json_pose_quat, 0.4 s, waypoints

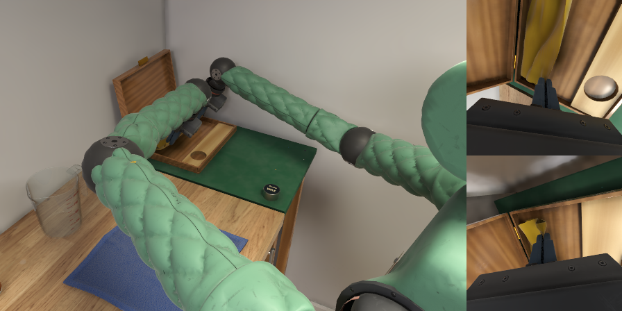R 1082 -322 968, 38 19 -90, -81 -40 -43, 2. L 997 -154 969, 38 19 -90, -81 -40 -43, 2. Base. Camera 15 464 1719, 61 -55 -57, -64 -77 6
{"right": {"position": [1.082, -0.322, 0.968], "rotation": [0.185, -0.830, 0.513, -0.115], "gripper": 0.002}, "left": {"position": [0.997, -0.154, 0.969], "rotation": [0.186, -0.830, 0.513, -0.116], "gripper": 0.002}, "base": [0.000, 0.000, 0.000]}

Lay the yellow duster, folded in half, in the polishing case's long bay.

{"right": {"position": [1.056, -0.334, 0.940], "rotation": [0.182, -0.831, 0.514, -0.112], "gripper": 0.014}, "left": {"position": [0.971, -0.166, 0.941], "rotation": [0.186, -0.830, 0.513, -0.115], "gripper": 0.016}, "base": [0.000, 0.001, 0.000]}
